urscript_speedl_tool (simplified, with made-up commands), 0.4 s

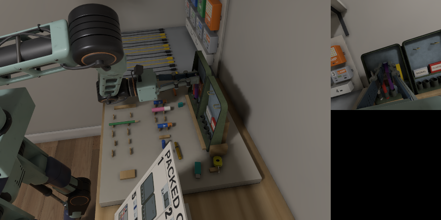R 72 463 652, 99 -6 13, 14 4 -99, 15. Base. Camera 618, -2 68 73, 100 4 0

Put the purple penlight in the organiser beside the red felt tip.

speedl(in_tool([-0.017, 0.000, -0.002, 0.00, 0.00, 0.00]), a=5)
rq_move(236)
set_base([0.000, 0.000, 0.000])
